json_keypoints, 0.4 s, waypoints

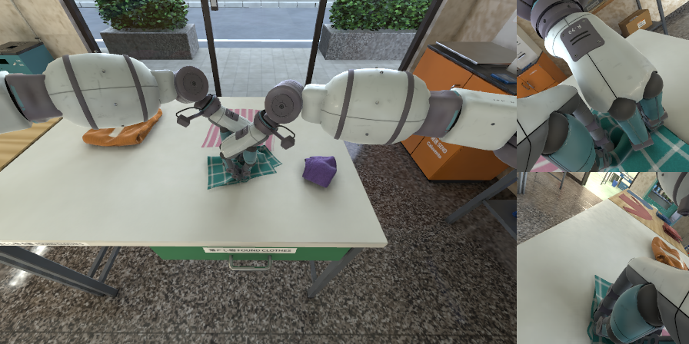R 641 54 823, 0 -1 -100, 0 100 -1, 0, tips 21 50 154, 28 64 154, 5 61 155. L 722 59 822, 0 -2 -100, 0 100 -2, 0, tips 19 -46 152, 31 -61 154, 6 -54 151. Base. Head 0 48. Camera 245 0 1271, 67 0 -74, 0 -100 0
{"right": {"points": [640.1, 54.6, 943.2, 640.6, 43.9, 823.3, 640.6, 63.9, 823.2], "thumb": [21.1, 50.0, 153.9], "index": [28.2, 64.5, 154.3], "middle": [5.1, 60.8, 154.5]}, "left": {"points": [721.7, 61.0, 942.3, 721.7, 68.8, 822.1, 721.6, 48.8, 822.5], "thumb": [19.3, -46.5, 152.1], "index": [30.6, -60.9, 154.4], "middle": [6.1, -53.9, 150.9]}, "base": [0.0, 0.0, 0.000], "head": [0.003, 0.838]}

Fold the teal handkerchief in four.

{"right": {"points": [637.8, 52.7, 975.6, 638.3, 42.1, 855.7, 638.3, 62.1, 855.6], "thumb": [26.0, 85.8, 137.4], "index": [28.9, 43.4, 144.2], "middle": [7.4, 49.4, 148.4]}, "left": {"points": [720.1, 55.8, 973.3, 720.2, 63.5, 853.1, 720.2, 43.5, 853.5], "thumb": [24.9, -76.4, 139.3], "index": [28.0, -39.2, 144.0], "middle": [6.3, -50.3, 149.2]}, "base": [0.1, 0.1, 0.000]}
